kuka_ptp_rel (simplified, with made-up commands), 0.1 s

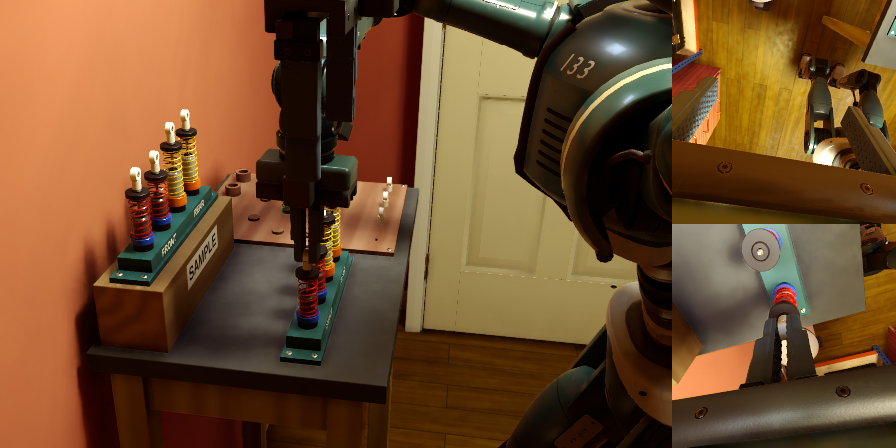R joints 107 6 -107 94 -73 74 -4, 402 44 123, 0 0 -100, -100 4 0, 7. L joints 1 121 31 104 130 -108 29, 316 366 388, 0 0 -100, 0 -100 0, 110. Torso joints 406. Base. Camera 218 835 547, 17 -89 -43, -98 -19 1

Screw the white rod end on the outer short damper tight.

R: PTP_REL {A1 -0.01, A2 0.04, A3 0.04, A4 0.08, A5 -0.09, A6 0.02, A7 -0.39}
R: GRIP(0.5)
